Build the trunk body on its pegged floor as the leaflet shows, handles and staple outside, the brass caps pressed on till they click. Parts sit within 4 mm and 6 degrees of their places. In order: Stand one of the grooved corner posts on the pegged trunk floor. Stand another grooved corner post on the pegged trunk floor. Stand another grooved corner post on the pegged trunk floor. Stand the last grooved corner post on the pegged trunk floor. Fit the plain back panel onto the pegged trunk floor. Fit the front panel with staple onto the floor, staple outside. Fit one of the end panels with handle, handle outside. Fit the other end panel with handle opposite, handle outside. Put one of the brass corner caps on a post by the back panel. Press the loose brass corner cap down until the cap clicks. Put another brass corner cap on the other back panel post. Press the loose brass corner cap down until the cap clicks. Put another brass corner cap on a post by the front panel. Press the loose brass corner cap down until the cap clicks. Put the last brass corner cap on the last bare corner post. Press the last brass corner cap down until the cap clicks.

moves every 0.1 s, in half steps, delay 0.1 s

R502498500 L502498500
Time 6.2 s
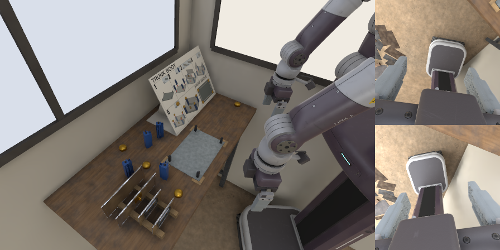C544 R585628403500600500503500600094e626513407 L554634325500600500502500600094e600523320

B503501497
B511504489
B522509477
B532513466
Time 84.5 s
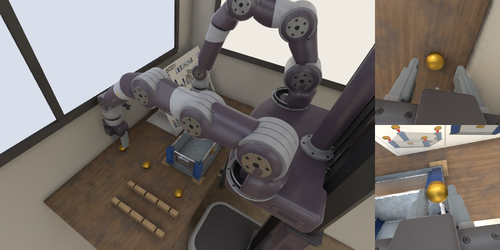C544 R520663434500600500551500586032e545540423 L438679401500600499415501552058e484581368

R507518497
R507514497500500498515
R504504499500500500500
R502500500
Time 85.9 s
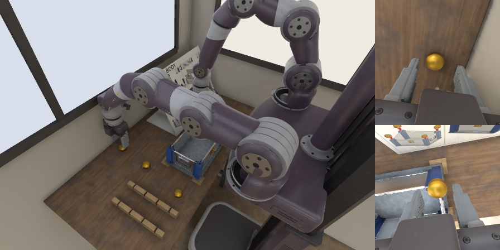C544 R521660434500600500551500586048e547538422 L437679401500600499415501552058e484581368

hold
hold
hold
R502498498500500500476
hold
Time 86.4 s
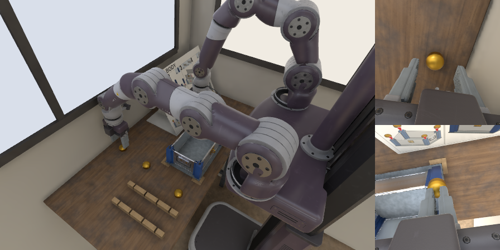C544 R521660434500600500551500586006e547538422 L438679401500600499415501552058e484581368

hold
hold
R500500500
R500506500
R502512500
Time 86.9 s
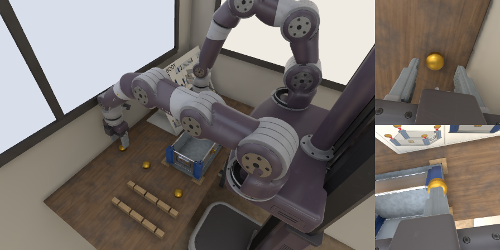C544 R521661434500600500551500586000e547538422 L438679401500600499415501552058e484581368

R502512498
R502514498
R502518498
R502518498
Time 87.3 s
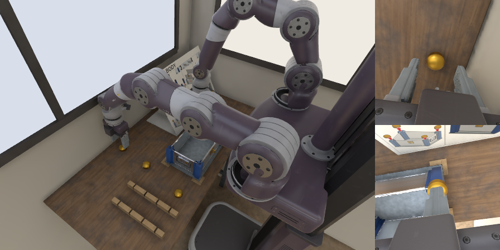C544 R520662434500600500551500586000e546539423 L438679401500600499415501552058e484581368

hold
hold
R504504499 L504518503502500500500
R504488501 L507536506
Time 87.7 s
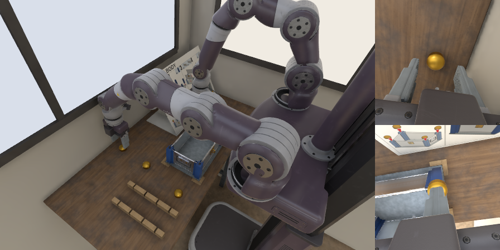C544 R520662434500600500551500586000e546539423 L438680401500600499415500552058e484582368

R507474518 L507540504
R512466539500500502540 L504530501502500500460
R521474566500502502540 L504516499502500500460
R527484589502502500540 L505500497500500500460
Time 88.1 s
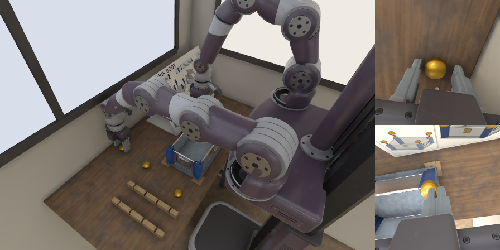C544 R522657440500600500551501586018e549536424 L438688401501600500415500553035e484588368

R526490601502500498524 L511478496500504502490
R526492599 L524458495500510502490
R523492578 L550448486500520500490
R516494552 L574448477500530498500
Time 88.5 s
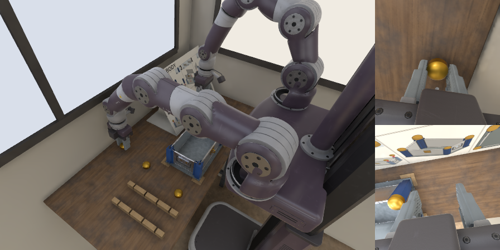C544 R527655458500600500551500586057e554536436 L441684401500600500417500555032e484581369

R509494524502500500500 L588450471500536498500
R505496507 L590452472498538498500
L588456471498538498500
L590456472498538498500
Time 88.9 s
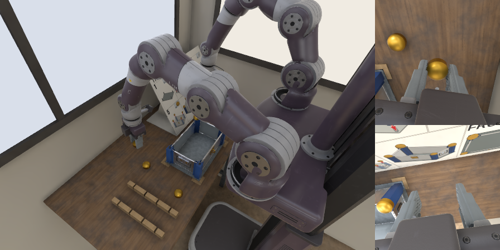C544 R529654465500600500551500586057e556537440 L457674396499600501432499574032e489559369

L589456473498538498500
L589456473498538498500
L587458473498538498500
L581460474498534500500
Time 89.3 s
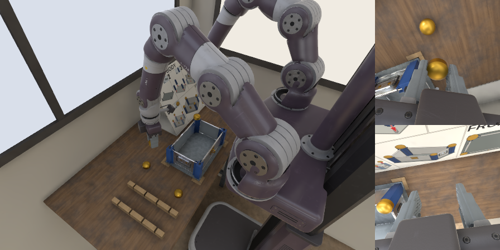C544 R529655465500600500551500586057e556537439 L477664390500600501458499591032e498544369

L563468480500528500500
L544478487500518498500
L522490492498510498500
L507496495
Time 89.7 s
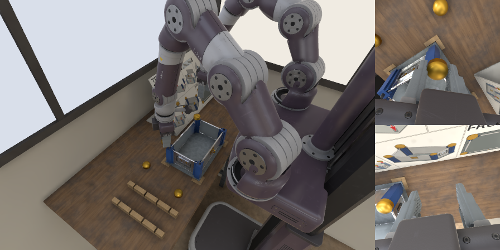C544 R529655465500600500551500586057e556537440 L489658387500600500475500597032e506535367

hold
hold
L509508498
L515520497
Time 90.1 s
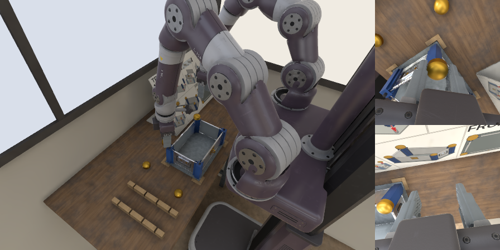C544 R529655465500600500551500586057e556537439 L489658386500600500476500597032e506535367

L517526497
L515524499
L508520500
L502518498
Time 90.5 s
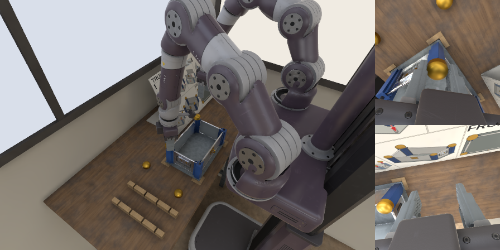C544 R529655465500600500551500586057e556537439 L492663386500600499476501597032e506538370

L501510496
L503504496502500500515
hold
L500498498
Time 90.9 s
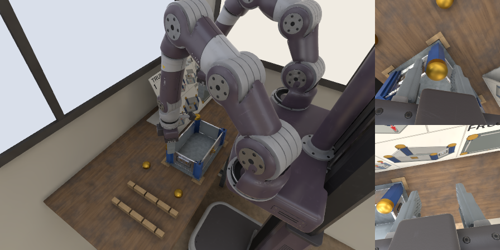C544 R529655465500600500551500586057e556537440 L492665386500600500476500597047e505540371

L500490498
L500486498
L500478498
L500472498
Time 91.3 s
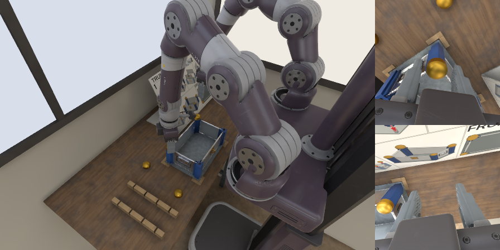C544 R529655465500600500551500586057e556537439 L492664386500600500476500597047e505539371

L503480496
hold
hold
L500500498500500500460
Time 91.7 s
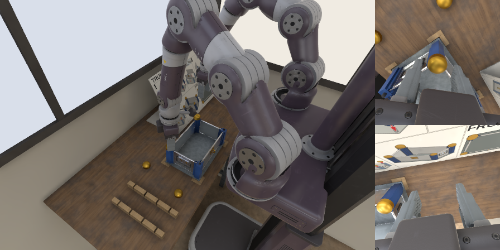C544 R529655465500600500551500586057e556537439 L492660386500600500476500597047e507536369

L500500498500500500460
L500498498500500500460
L500498498500500500488
hold
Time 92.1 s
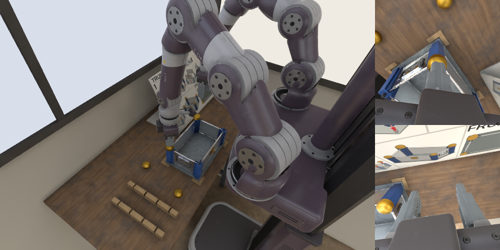C544 R529655465500600500551500586057e556537439 L492660386500600500476500597000e507536369

L502506498
L502512498
L500514498
L500516498
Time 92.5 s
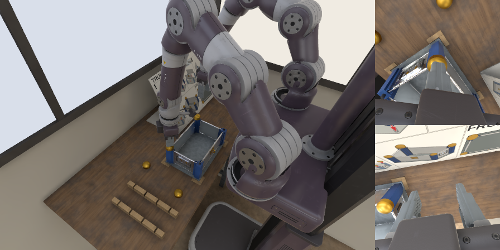C544 R529654465500600500551500586057e556537439 L492661386500600500476500597000e506537369

L500520498
L500522498
L500522498
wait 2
L502504498
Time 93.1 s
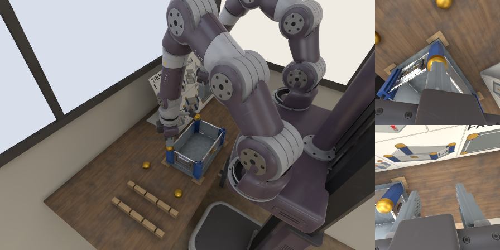C544 R529655465500600500551500586057e556537440 L492661386500600500476499597000e506537370

L500490498
L487488495
L473492490500500500540
L459514483500500500540
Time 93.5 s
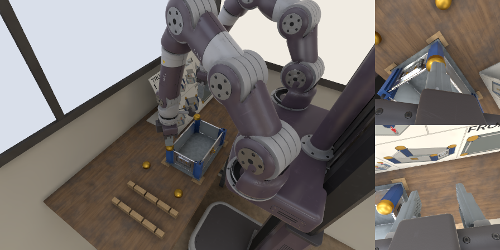C544 R529655466500600500551500586057e556537440 L491660386500600500476500597000e506536369

L442536482502500500540
L434548482502500500519
L432552482
L437552481
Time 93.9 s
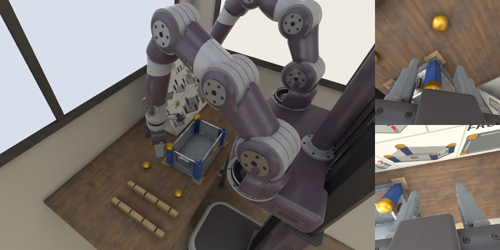C544 R529654465500600500551500586057e556537439 L480667383501600501476499597058e497543366

L446548483500502502500
L464538488
L481528494
L493516496
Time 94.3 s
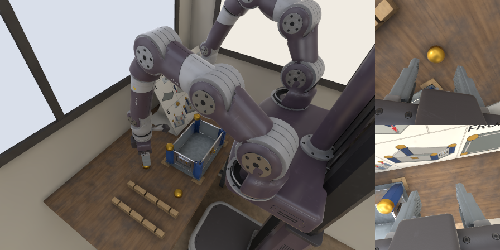C544 R529654465500600500551500586057e556537439 L468677380501600501477500597058e489554364

hold
hold
L502498500
hold
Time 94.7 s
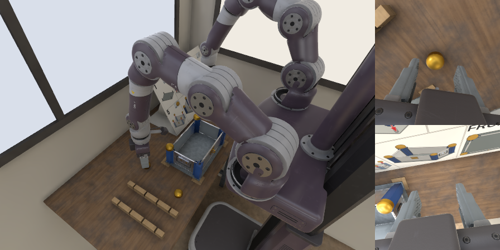C544 R529655465500600500551500586057e556537439 L467679380500600501477500597058e488556364

hold
hold
L502498500
hold
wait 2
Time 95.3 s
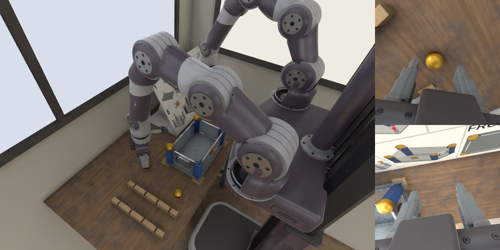C544 R529655465500600500551500586057e556537439 L467679380500600501477500597058e488556364

L505518495
L508536491
L506542493
L503534496
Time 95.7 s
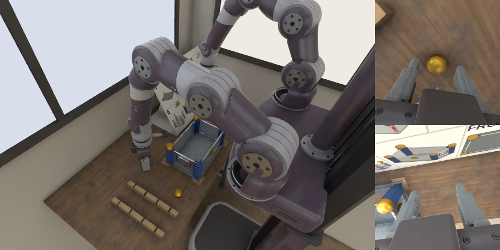C544 R529655465500600500551500586057e556537439 L468683379500600500477500597058e487560365

L503520496
hold
hold
L502498498498500502460
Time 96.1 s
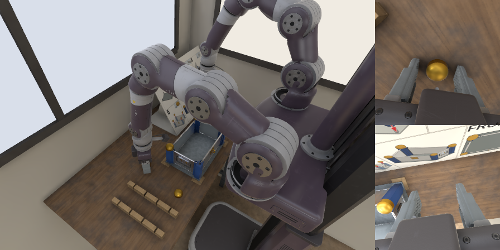C544 R529655465500600500551500586057e556537439 L468688379500600501477500597058e486564365

L500498500498500500460
L500498500500500500460
L500498498502500500490
L502494498500500500490
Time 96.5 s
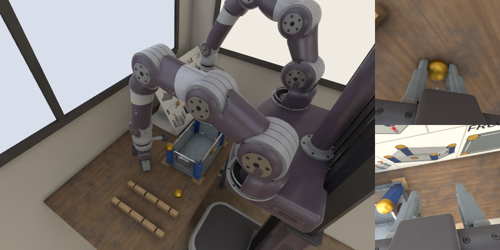C544 R529655465500600500551500586057e556537439 L468688379500600500477500597032e486564366

L507474497500498500490
L515450495
L532426492
L549412490
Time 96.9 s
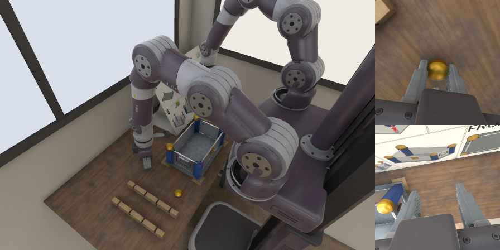C544 R529655465500600500551500586057e556537439 L470681379500600500476500597032e488559365

L560408486
L566412485
L579428482
L592450478
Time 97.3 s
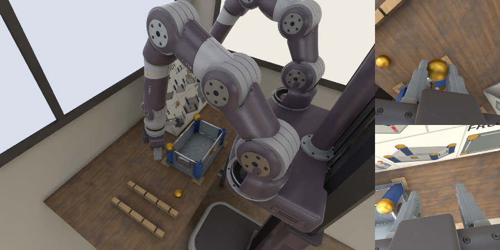C544 R529655465500600500551500586057e556537439 L483662376499600501476499597032e497540363

L594476479
L592492480
L588498481500498498500
L582498480
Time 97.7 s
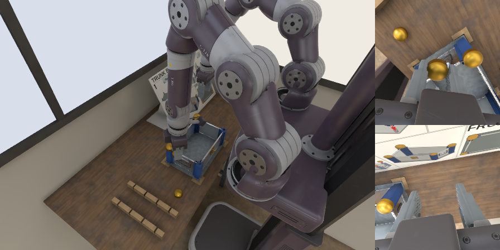C544 R529655465500600500551500586057e556537440 L502658372500600500476500597032e508531363

L577498481
L567500483
L554500485
L535500491
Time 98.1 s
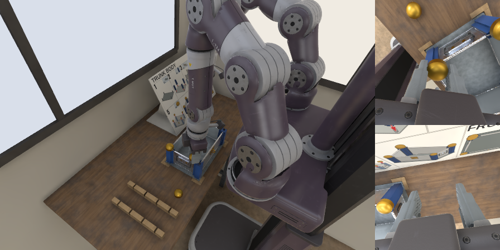C544 R529655465500600500551500586057e556537440 L517658368500600500475500597032e517530367

hold
hold
hold
L506508499
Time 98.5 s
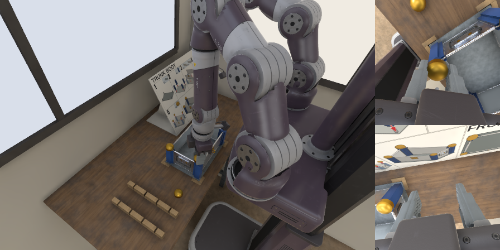C544 R529655465500600500551500586057e556537440 L520658368500600500475500597032e519530369

L511518498
L511524498
Re500500502 L508524500e501526513
L504520499
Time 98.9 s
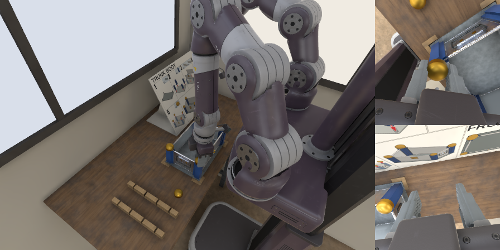C544 R529655465500600500551500586057e556537440 L522662368500600500475500597032e519534372

L503514496
L500508498
L502504498500500500516
hold
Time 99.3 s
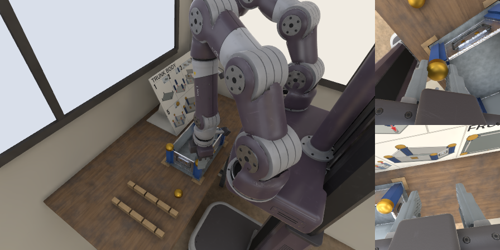C544 R529655465500600500551500586057e556537440 L522665368500600500475500597032e518538373

L500496498
L500492498
L500486498
L500478498
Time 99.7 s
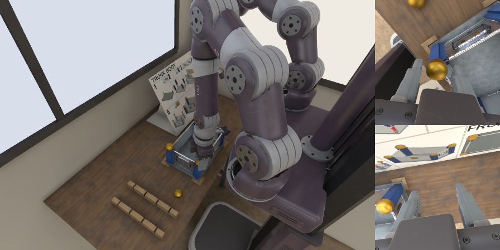C544 R529655465500600500551500586057e556537440 L522664368500600500475500597048e519537373

L500474498
R500498498 L502482498
hold
hold
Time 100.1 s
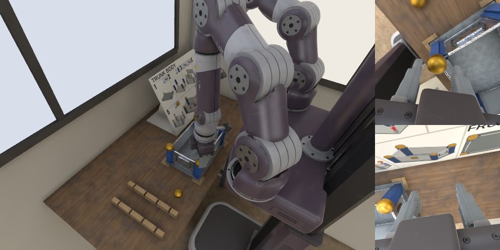C544 R529655465500600500551500586057e556537440 L522660368500600500475500597048e520533370

L500500498500500500460
L500498498500500500460
L501498496500500500461
hold
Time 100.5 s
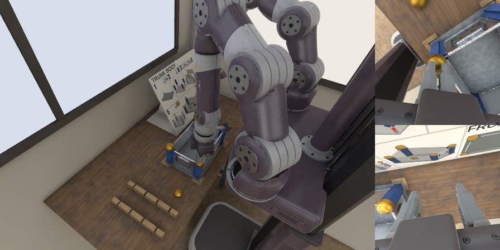C544 R529655465500600500551500586057e556537440 L522660368500600500475500597000e520533370

L500500498
L500506498
L500512498
L502514498
